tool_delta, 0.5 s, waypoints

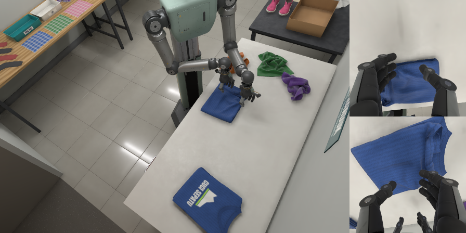R 187 1319 1039, 8 99 -7, 73 -1 68, 50, tips 0 -35 145, 23 33 147, 0 33 147, -23 33 147. L 307 1322 906, 7 99 -8, -72 0 -69, 51, tips 0 35 145, 23 -33 147, 0 -33 146, -23 -33 147. Base. Camera 2266, -12 84 53, 99 14 0

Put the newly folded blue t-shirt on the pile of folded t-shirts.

R522460503503504564502t500499500i500500500m500501500r500501500 L502515506497496563502t500500500i500498500m500499500r500499500 B500500500
